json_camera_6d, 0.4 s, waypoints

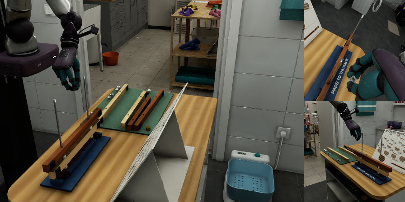R -273 -55 1123, 20 90 38, -31 43 -85, 7, tips 15 35 124, 24 55 125, 6 61 125, -10 43 56, -22 42 51. Base. Camera 689, 0 -90 -44
{"arm": {"position": [-0.273, -0.055, 1.123], "rotation": [0.930, -0.052, -0.363, -0.308, 0.426, -0.850], "gripper": 0.007, "thumb": [0.015, 0.035, 0.124], "index": [0.024, 0.055, 0.125], "middle": [0.006, 0.061, 0.125], "ring": [-0.010, 0.043, 0.056], "little": [-0.022, 0.042, 0.051]}, "base": [0.000, 0.000, 0.000]}

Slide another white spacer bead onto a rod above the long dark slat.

{"arm": {"position": [-0.295, -0.050, 0.962], "rotation": [0.968, -0.206, -0.141, -0.036, 0.444, -0.895], "gripper": 0.000, "thumb": [0.016, 0.048, 0.120], "index": [0.023, 0.051, 0.124], "middle": [0.006, 0.052, 0.121], "ring": [-0.010, 0.043, 0.056], "little": [-0.022, 0.042, 0.051]}, "base": [0.000, 0.000, 0.000]}
